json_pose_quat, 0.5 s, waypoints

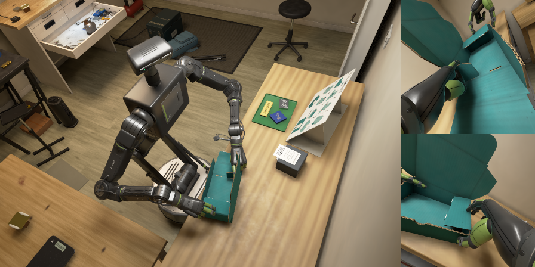R 420 -329 931, 27 24 -93, 95 5 29, 71, tips 17 8 125, 25 94 124, 5 95 124, -10 41 66, -21 39 59. L 457 -63 858, 18 -32 -93, -47 81 -37, 0, tips 20 -89 78, 23 -145 95, 6 -40 64, -10 -38 58, -22 -38 54. Base. Camera 751 -705 2138, -36 49 -79, 87 47 -11
{"right": {"position": [0.420, -0.329, 0.931], "rotation": [0.019, 0.663, 0.725, 0.184], "gripper": 0.071, "thumb": [0.017, 0.008, 0.125], "index": [0.025, 0.094, 0.124], "middle": [0.005, 0.095, 0.124], "ring": [-0.010, 0.041, 0.066], "little": [-0.021, 0.039, 0.059]}, "left": {"position": [0.457, -0.063, 0.858], "rotation": [0.046, -0.254, 0.949, -0.181], "gripper": 0.000, "thumb": [0.020, -0.089, 0.078], "index": [0.023, -0.145, 0.095], "middle": [0.006, -0.040, 0.064], "ring": [-0.010, -0.038, 0.058], "little": [-0.022, -0.038, 0.054]}, "base": [0.000, 0.000, 0.000]}

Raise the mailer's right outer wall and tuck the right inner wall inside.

{"right": {"position": [0.420, -0.329, 0.926], "rotation": [0.015, 0.666, 0.725, 0.178], "gripper": 0.065, "thumb": [0.017, 0.015, 0.124], "index": [0.025, 0.093, 0.124], "middle": [0.005, 0.094, 0.125], "little": [-0.021, 0.040, 0.058]}, "left": {"position": [0.457, -0.061, 0.852], "rotation": [0.040, -0.258, 0.950, -0.174], "thumb": [0.020, -0.089, 0.077], "index": [0.037, -0.133, 0.107], "middle": [0.006, -0.039, 0.064], "ring": [-0.009, -0.038, 0.058]}}
